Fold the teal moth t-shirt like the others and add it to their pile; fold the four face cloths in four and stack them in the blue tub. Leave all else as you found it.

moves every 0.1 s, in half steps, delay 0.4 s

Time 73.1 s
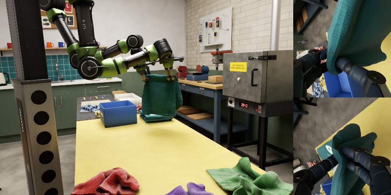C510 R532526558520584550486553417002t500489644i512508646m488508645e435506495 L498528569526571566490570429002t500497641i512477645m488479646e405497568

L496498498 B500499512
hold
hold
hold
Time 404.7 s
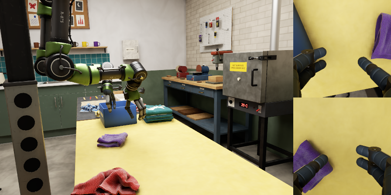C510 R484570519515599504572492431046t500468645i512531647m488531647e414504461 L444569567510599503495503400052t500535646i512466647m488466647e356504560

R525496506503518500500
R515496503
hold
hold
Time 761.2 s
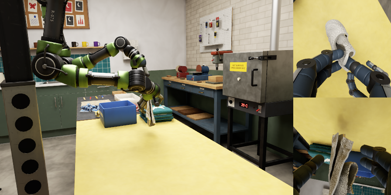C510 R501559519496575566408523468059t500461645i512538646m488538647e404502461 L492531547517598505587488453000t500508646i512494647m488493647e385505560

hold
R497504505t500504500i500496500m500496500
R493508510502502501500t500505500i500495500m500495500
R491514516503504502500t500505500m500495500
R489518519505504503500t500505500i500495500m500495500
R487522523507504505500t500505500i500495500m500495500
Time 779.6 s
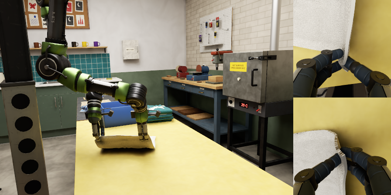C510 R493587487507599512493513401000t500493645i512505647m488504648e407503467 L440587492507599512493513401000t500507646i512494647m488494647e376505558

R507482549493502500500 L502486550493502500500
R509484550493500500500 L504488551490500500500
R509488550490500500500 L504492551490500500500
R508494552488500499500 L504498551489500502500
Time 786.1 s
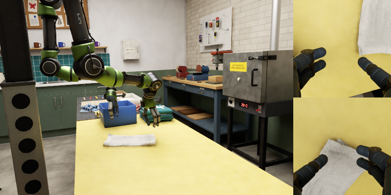C510 R503585534514599493561486422047t500467645i512531646m488531646e439504474 L448578559506600495491495401053t500535645i512466647m488465647e364505559

R502496480498458499500 L500482517
R502496480498460499500 L499484516504500498500
R503496478498460499500 L500484517504500498500
R505498479501460498500 L501484516506500499500
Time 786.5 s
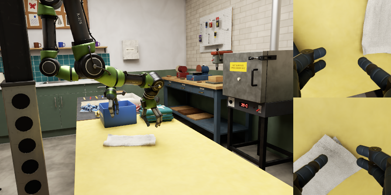C510 R504585530517599497580485442047t500467645i512531646m488531646e440504474 L448575562507600498491499400053t500535645i512466647m488465647e363505559

R505496479499458497500 L501484516504500498500
R504496481498462499500 L500484514504500498500
R503496482498466499500 L498484513504500498500
R502498487498474499500 L498488510
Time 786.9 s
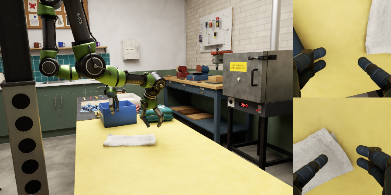C510 R504584527518598500590484460047t500467645i512531646m488531646e441504474 L448572565508600500491501400053t500535645i512466647m488465647e363505558

R500498490500480500500 L500492507503500499500
hold
R499498497500494500500
L498498499
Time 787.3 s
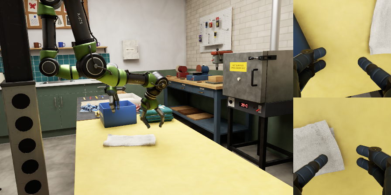C510 R505584524518598504597483481047t500467645i512531646m488531646e442504474 L449570568509600502491503400053t500535645i512466647m488465647e363505558

hold
hold
hold
R497508498499500504500i500501500
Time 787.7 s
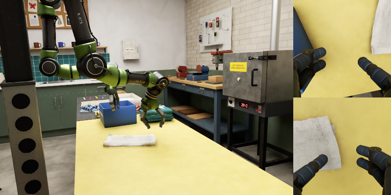C510 R506584523518598506598483490047t500467645i512531646m488531646e442504474 L449569569510599503491504400053t500535645i512466647m488465647e363505558

R496520499499498509500
R492534497497496515500
R492542497495494518500
R491548496495494521500
R490550498495494521500
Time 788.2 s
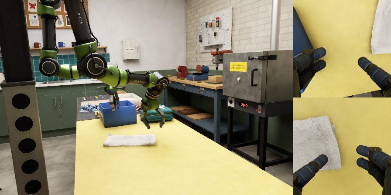C510 R505585523516599505598485491047t500467645i512532646m488531646e443504475 L449569569510599503491504401053t500535645i512466647m488465647e363505558

R490546498495494521500
R490542498496494519500
R492532497497496515500
R492524497498498510500
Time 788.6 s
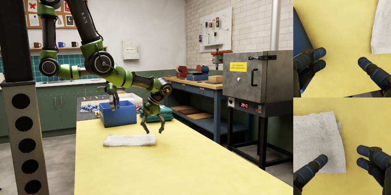C510 R504592523506600503600494494048t500467645i512532646m488531646e449502478 L449569569510599503491504401053t500535645i512466647m488465647e363505558

R497514498498498506500
R497508498
R498506499
R498508499
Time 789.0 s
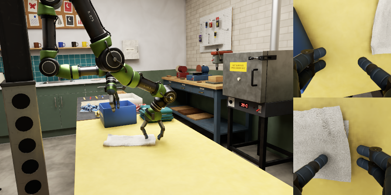C510 R503600522494600501600506497048t500467645i512532646m488531646e461497485 L449569569510599503491504401053t500535645i512466647m488465647e363505558

R498508499
R498508499
Rt500499500
R498504499
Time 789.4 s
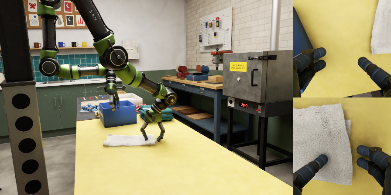C510 R502601522493600500600507498048t500467645i512532646m488531646e463496486 L449569569510599503491504401053t500535645i512466647m488465647e363505558

hold
R497504501m500501501
Rt500500501i500500501
hold
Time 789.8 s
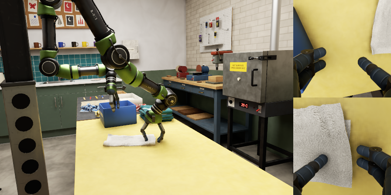C510 R502602522493600501600507498048t500467645i512532646m488531646e465495487 L449569569510599503491504401053t500535645i512466647m488465647e363505558

hold
Ri500501501m500502501
Rt500505500i500495500m500495500
R496504499
Rt500505500i500495500
R494504498t500505500i500495500m500495500
R494504498t500506500i500495500m500495500
R494504498i500495500m500495500
R496504499t500501500i500495500m500495500
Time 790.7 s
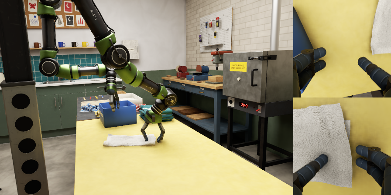C510 R502602522493600500600507498043t500469646i512529647m488528647e465495487 L449569569510599503491504401053t500535645i512466647m488465647e363505558

R496504499t500499500i500495500m500495500
Ri500495500m500495500
R494504498i500495500m500495500
Ri500495500m500495500
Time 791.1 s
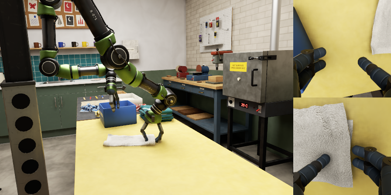C510 R501602522492600500600508498034t500472646i512523647m488523647e464496487 L449569569510599503491504401053t500535645i512466647m488465647e363505558

R491504499i500495500m500495500
Ri500495500m500495500
R491504499i500495500m500495500
Ri500495500m500495500
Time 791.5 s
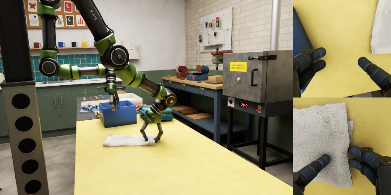C510 R501602522492600500600508498030t500472645i512519647m488518647e464496487 L449569569510599503491504401053t500535645i512466647m488465647e363505558

R491504499i500495500m500495500
R491504499i500495500m500494500
R491504499i500494500m500494500
Ri500494500m500494500
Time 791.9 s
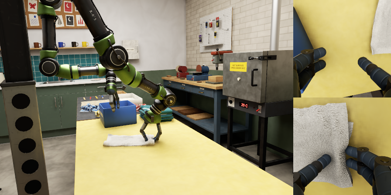C510 R501602522493600501600507498023t500473645i512513647m488513647e463496486 L449569569510599503491504401053t500535645i512466647m488465647e363505558

R492504497i500494500m500494500
Ri500494499m500494499
Rt500505499i500495497m500495497
Rt500516496i500489494m500488494
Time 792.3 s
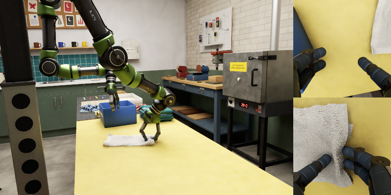C510 R500602522493600501600507498017t500473645i512507647m488507647e462497486 L449569569510599503491504401053t500535645i512466647m488465647e363505558

Rt500525491i500483490m500482490
Rt500525490i500483491m500482490
hold
Ri500484491
